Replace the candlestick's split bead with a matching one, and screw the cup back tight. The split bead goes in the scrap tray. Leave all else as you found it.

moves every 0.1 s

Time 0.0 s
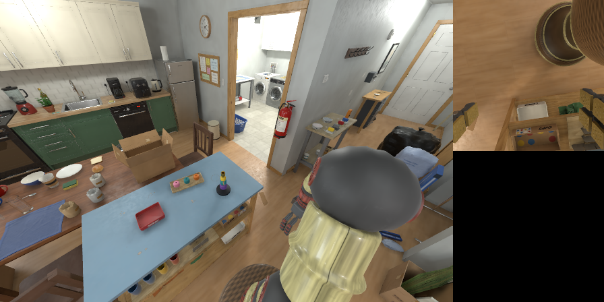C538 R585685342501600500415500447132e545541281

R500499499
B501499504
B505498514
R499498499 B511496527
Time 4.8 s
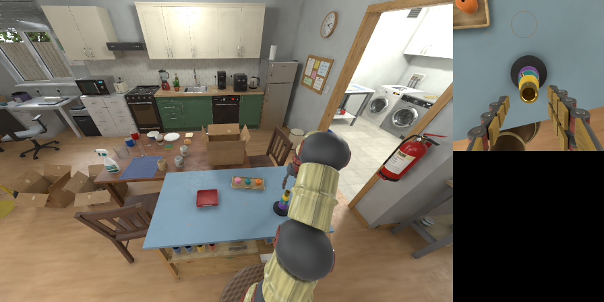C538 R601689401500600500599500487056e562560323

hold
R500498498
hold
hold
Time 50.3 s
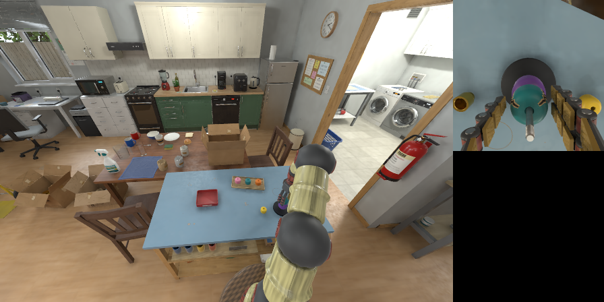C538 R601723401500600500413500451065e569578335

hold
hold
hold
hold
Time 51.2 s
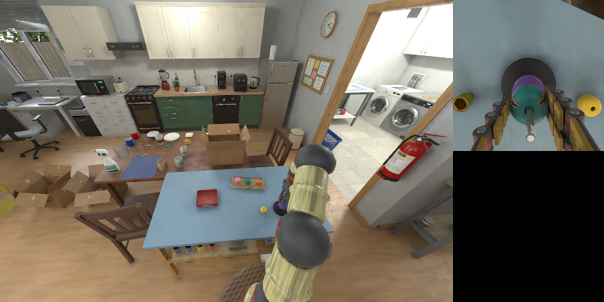C538 R601723401500600500413500451047e569578335

hold
hold
hold
hold
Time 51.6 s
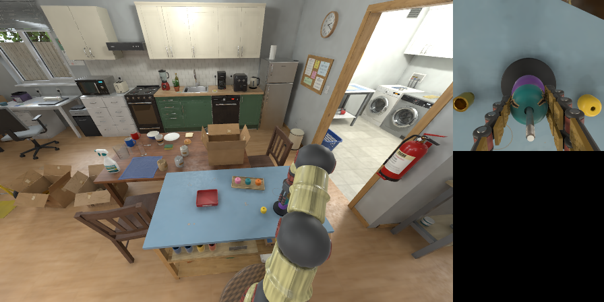C538 R601723401500600500413500451047e569578335

R500485499
R500471499
R499458499
R500452498
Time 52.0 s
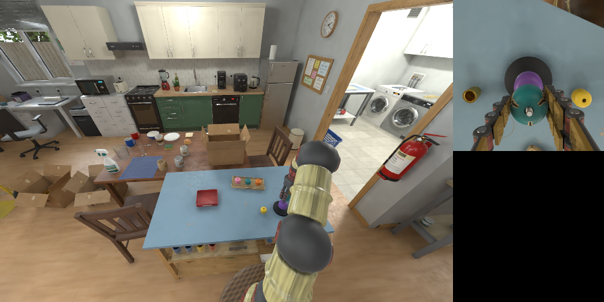C538 R601710401500600500413500451047e567572331

R500453498
R497460499
R485475501
R472488503
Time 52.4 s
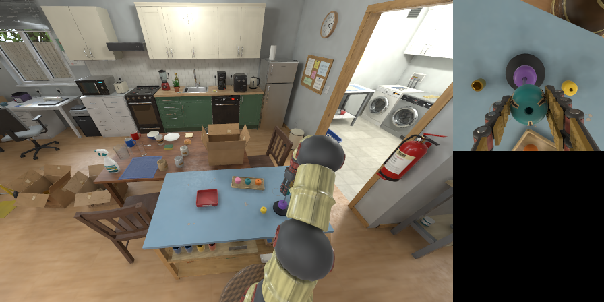C538 R597696402500600500413500451047e562564325

R459499504
R451504506
R448508505
R448509505
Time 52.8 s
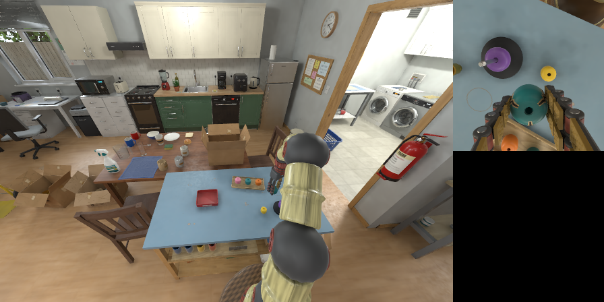C538 R576699405501600500413500451047e554563326

R449510505
R450510505
R450511506
R449511506
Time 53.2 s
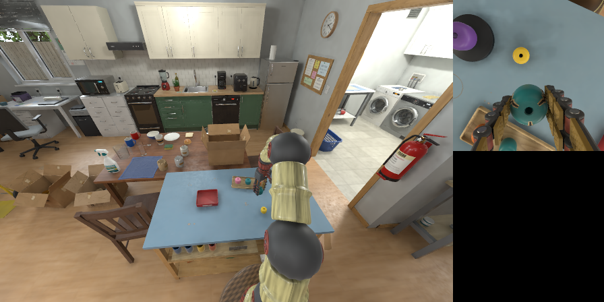C538 R557704408500600500413500451047e544565330

R449512506
R449512506
R450512505
R450512505
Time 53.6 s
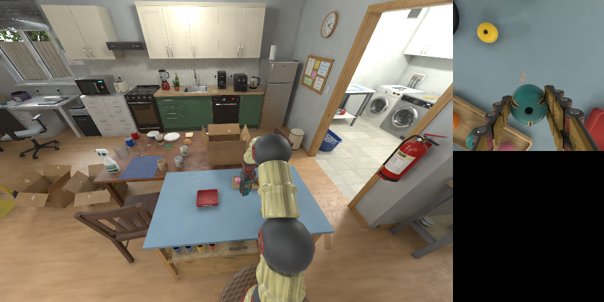C538 R532711411500600500413500451047e534568334

R450512505
R450512506
R450513506
R450512506
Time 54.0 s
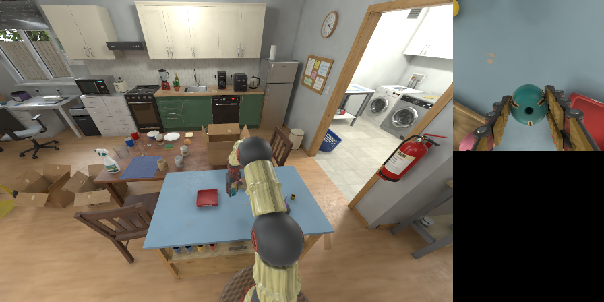C538 R510717415500600500413500451047e524574338

R450512506
R450513506
R450513506
R450513506
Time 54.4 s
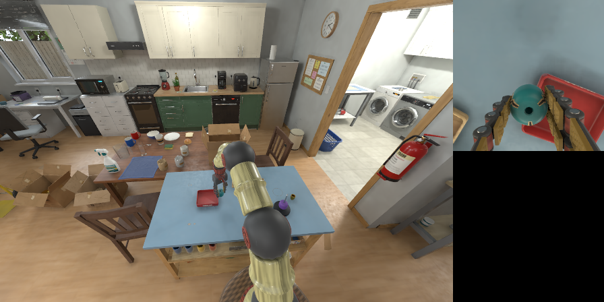C538 R488723418500600500413500451047e512581343

R450512506
R452512506
R461510505
R473506503
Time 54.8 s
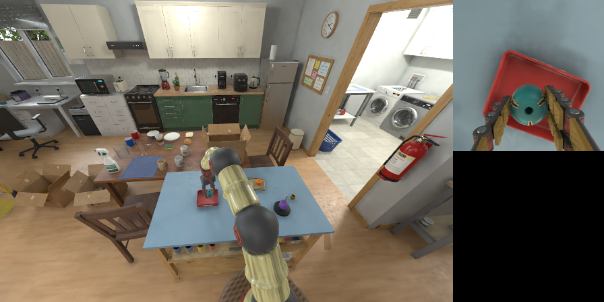C538 R470729420500600500413500451047e501589346

R487502501
R497499500500500500500
hold
hold
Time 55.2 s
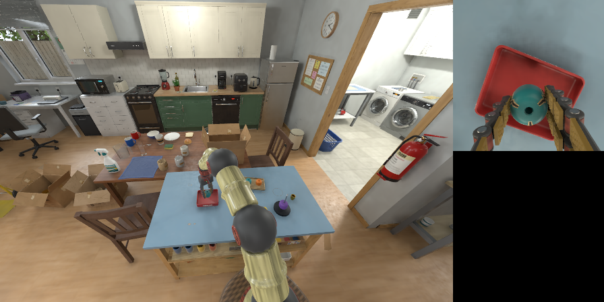C538 R467729421500600500413500451047e499591346

hold
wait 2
R502498500
hold
hold
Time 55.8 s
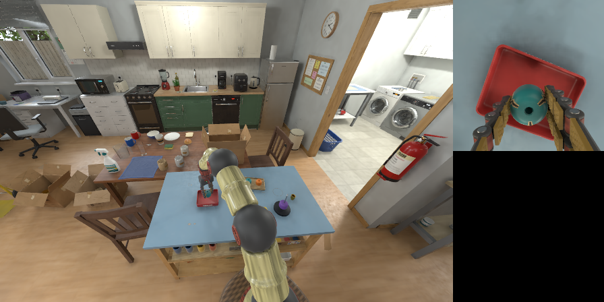C538 R468729421500600500413500451047e499591346

hold
R500514499
R500527499
R501528498
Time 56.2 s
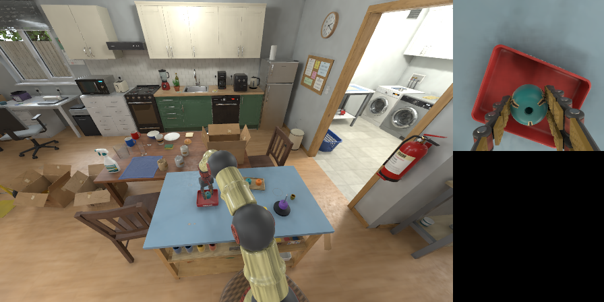C538 R468736421500600499413500451047e498596349

R500517500501500501517
R501507499
hold
R501498498
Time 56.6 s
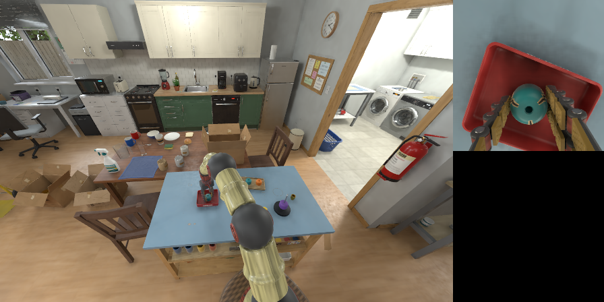C538 R468741421500600500413500451051e498598349

hold
hold
R500498500
hold
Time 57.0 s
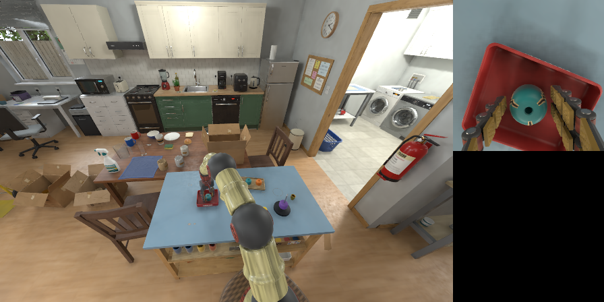C538 R468741421500600500413500451064e498599350

hold
hold
hold
R501482499
R502466500
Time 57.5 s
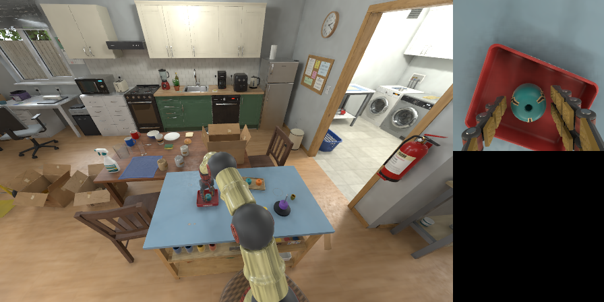C538 R468737421499600500413500451064e499597348

R511466505
R523478508
R535488515
R543491521
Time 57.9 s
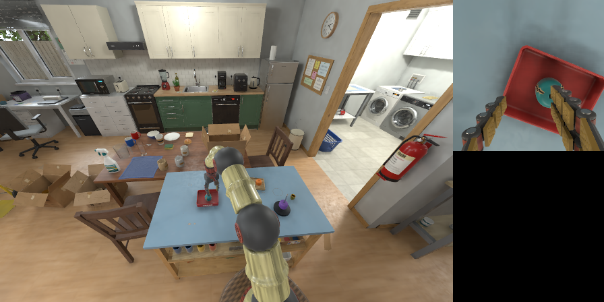C538 R479728427499600500413500451064e504591349

R547494522
R547495521
R546496520
R545496521
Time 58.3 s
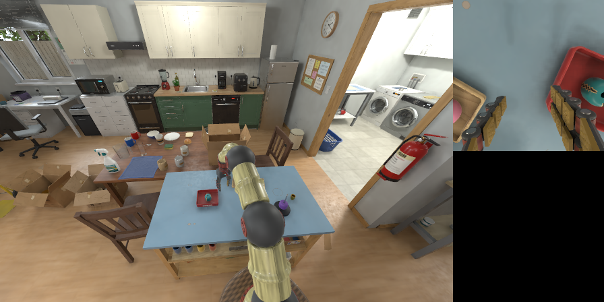C538 R499727436499600500413499451064e515592353

R545497520
R545497520
R545497521
R546499520
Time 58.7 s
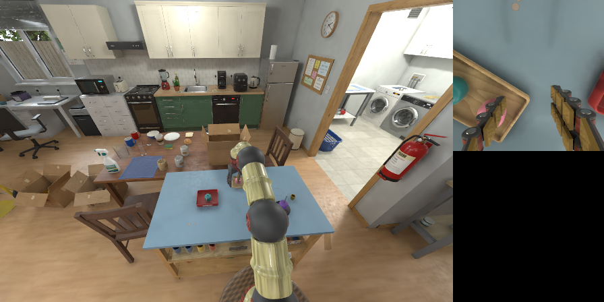C538 R519726445499600500413499451064e525597357

R545499521
R545499520
R544499520
R543499519
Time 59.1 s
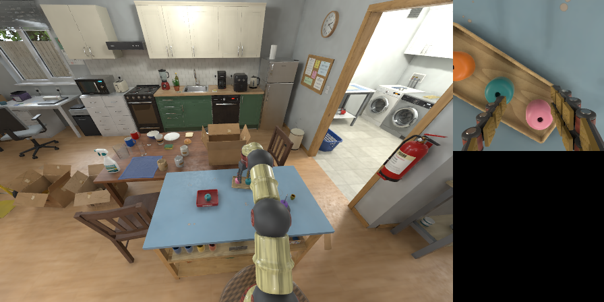C538 R539727454499600499413499451064e535604362

R535499515
R525499510
R512498505
hold
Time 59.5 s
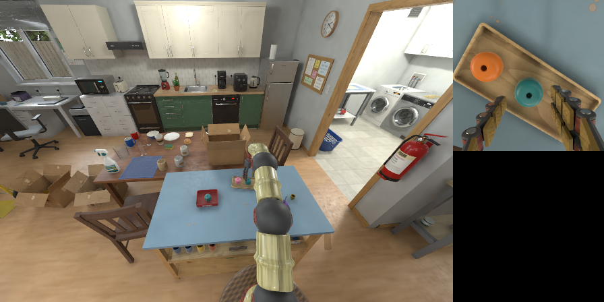C538 R547727459499600500413499451064e541609364

hold
hold
hold
R499498498
hold
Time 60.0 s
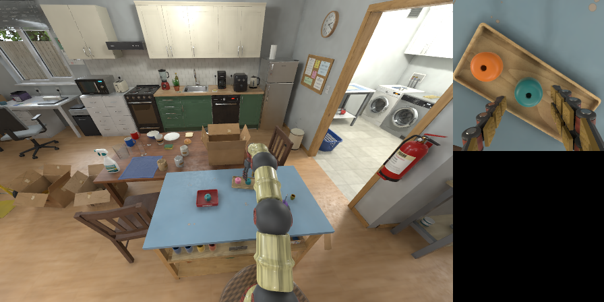C538 R548727459500600500413500451064e541609364

R499497497
hold
hold
hold
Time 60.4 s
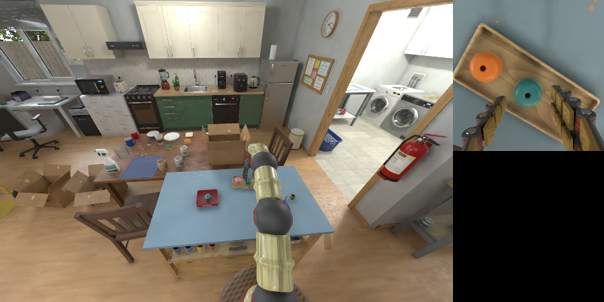C538 R547727458500600500413500451064e541609364

R500515499
R500530500
R500534499
R500523500
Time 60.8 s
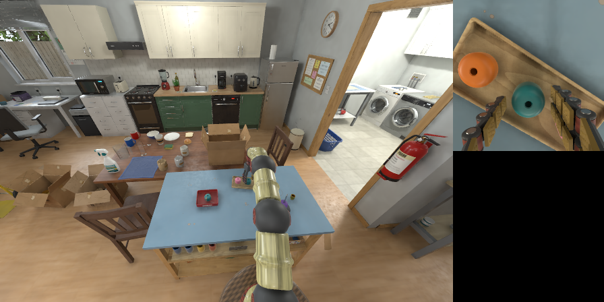C538 R547738459500600499413500451064e541617366

R500511498
hold
hold
R499498498500500500478
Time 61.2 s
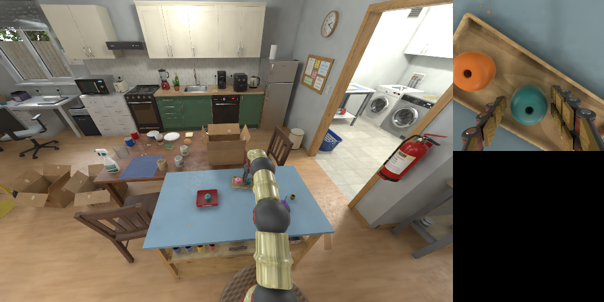C538 R548741459500600500413500451064e541618367

hold
hold
hold
hold
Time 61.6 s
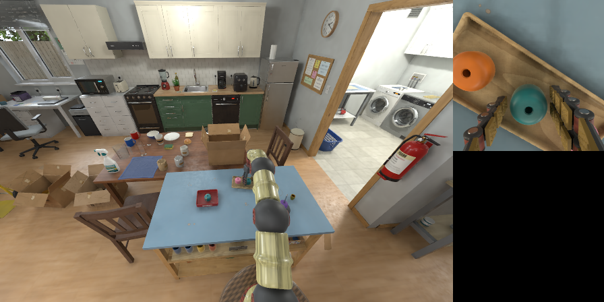C538 R547741459500600500413500451059e541619367

hold
hold
hold
hold
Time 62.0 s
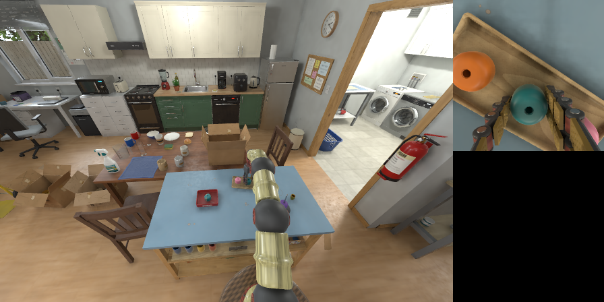C538 R547741459500600500413500451048e541619367

hold
R500498498501500500492
hold
hold
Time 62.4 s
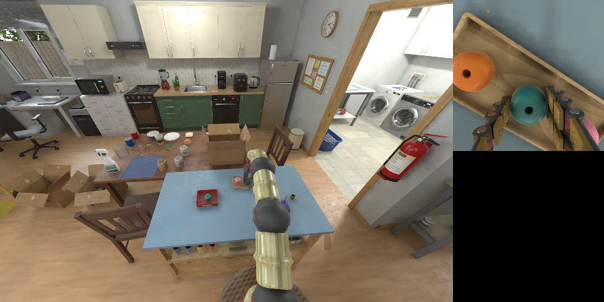C538 R547741459500600500413500451047e541618367

hold
hold
hold
hold
R500488498
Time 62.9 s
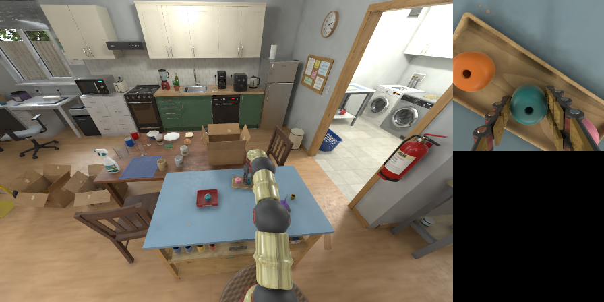C538 R547741459500600500413500451047e541618367

R501477498
R504462494
R509455487
R516454481
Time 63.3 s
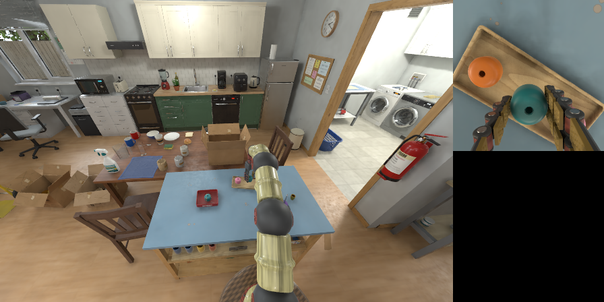C538 R550728456500600501413500451047e542606362

R523460474
R527467470
R529470468
R530474466
